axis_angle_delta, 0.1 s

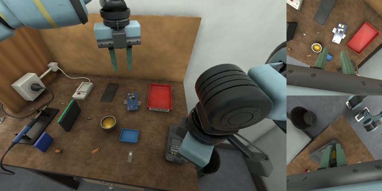R 371 -86 77, 0 1 -100, -89 46 1, 12. L 567 122 196, 0 0 -100, 35 -94 0, 32. Base. Head 8 45. Camera 236 11 410, 70 10 -71, 14 -99 0

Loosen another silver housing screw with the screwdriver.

right position: 0.0 -0.1 -0.3; rotation: 0.00 0.00 1.00 26.4; gripper: 0.0
left position: 0.0 0.0 0.0; rotation: -0.74 -0.09 0.66 0.1
